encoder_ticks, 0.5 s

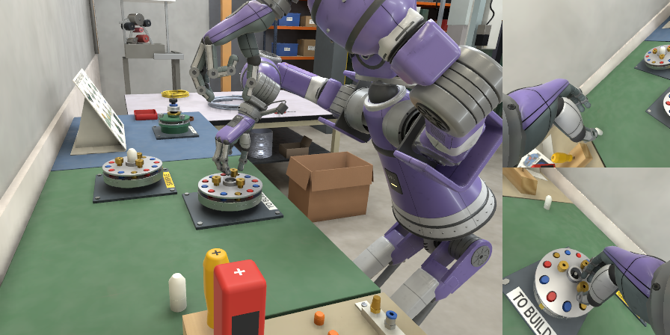R joints 150 52 -108 132 -109 64 -113, 465 -102 96, 0 0 -100, 94 34 0, 28, tips 15 25 125, 23 68 126, 6 68 125, -10 40 66. L joints 154 45 -78 85 91 -94 30, 556 204 342, 0 0 -100, -98 19 0, 44, tips 15 -17 124, 24 -77 126, 6 -76 125, -10 -40 66. Torso joints 330. Base. Camera 702 799 436, -28 -90 -34, -96 29 2
3755,2644,818,3550,805,2776,759,28,15,25,125,23,68,126,6,68,125,-10,40,66,3802,2562,1161,3010,3081,980,2392,44,15,-17,124,24,-77,126,6,-76,125,-10,-40,66,330,0,0,2048

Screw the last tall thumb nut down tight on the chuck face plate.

3747,2640,815,3555,788,2782,784,15,15,31,125,23,62,126,6,61,125,-10,41,65,3802,2562,1161,3009,3081,980,2392,44,15,-17,124,24,-77,126,6,-76,125,-10,-40,66,330,0,0,2048
